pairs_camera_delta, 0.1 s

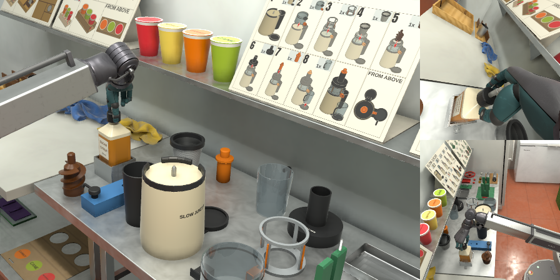R -281 -75 1382, -5 90 44, -27 -44 86, 46, tips 15 17 122, 24 78 123, 6 78 123, -9 31 78, -18 32 70. Base. Camera 711, 6 -91 -41

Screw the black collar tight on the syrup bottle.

position x=-1 y=+0 z=+0 rotation rx=+0.0 ry=+0.2 rz=+0.1 grip=-7 thumb thumb_x=+0 thumb_y=+4 thumb_z=+0 index index_x=-1 index_y=-6 index_z=+0 middle middle_x=+0 middle_y=-4 middle_z=+0 ring ring_x=+0 ring_y=+0 ring_z=-1 little little_x=+1 little_y=+0 little_z=+0 | base forward=+0 left=+0 turn_left=+0.0
